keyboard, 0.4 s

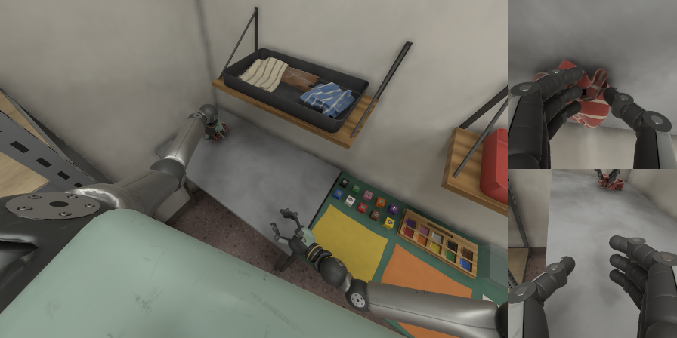R 100 684 246, -57 30 77, 72 -26 64, 40, tips 0 -30 145, 23 28 147, 0 28 147, -23 28 147. L -209 707 726, -8 92 38, -79 18 -59, 24, tips 0 22 145, 23 -20 147, 0 -20 147, -23 -20 146. Base. Head 23 54. Camera 765, 0 82 58, 100 0 0

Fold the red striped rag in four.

L> a8 r3 w8 e9 j3 x10 thumb 0 -3 0 index 0 2 0 middle 0 3 0 ring 0 2 0
